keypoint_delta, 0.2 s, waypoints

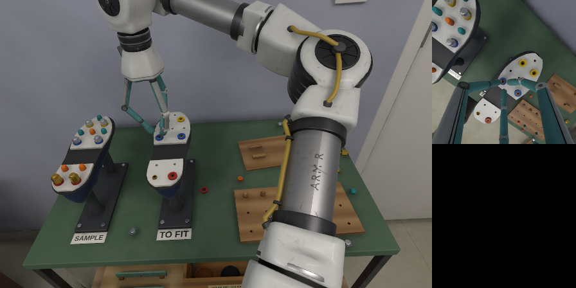R -165 396 503, 0 100 0, 98 0 18, 18, tips 0 -16 199, 13 8 200, -13 8 200. Base. Camera 590, -4 67 74, 100 6 0

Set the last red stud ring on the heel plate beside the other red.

R532469500493499496502501494t500501500i500500500m500501500 B500500500
